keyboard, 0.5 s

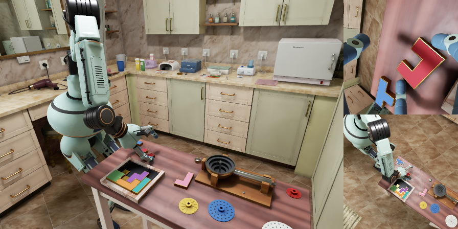R -114 463 686, 50 76 42, -58 65 -49, 91, tips 0 -53 147, 46 27 147, -47 27 147. Base. Camera 499, -2 42 91, 100 4 0

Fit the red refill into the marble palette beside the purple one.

> f3 x13 thumb 0 6 0 index -7 -4 0 middle 6 -3 0
